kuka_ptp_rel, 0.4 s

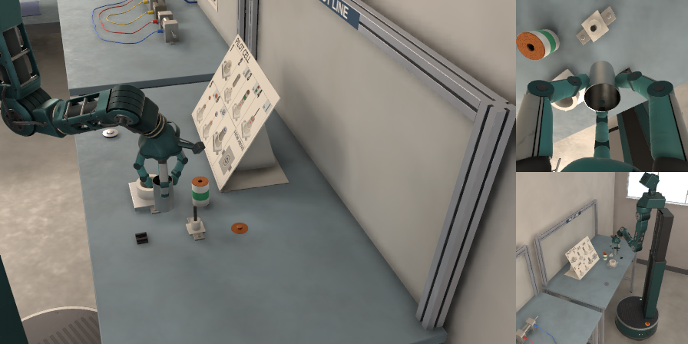R joints 65 0 114 35 -93 124, 272 -261 124, 0 0 -100, -100 1 0, 41, tips 0 -28 152, 25 14 152, -25 14 152. Torso joints 840. Base. Camera -298 -1124 887, 58 57 -58, 72 -69 4

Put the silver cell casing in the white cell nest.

PTP_REL {A1 -16.11, A2 -8.86, A3 9.05, A4 -5.14, A5 6.20, A6 9.88}
GRIP(25.7)
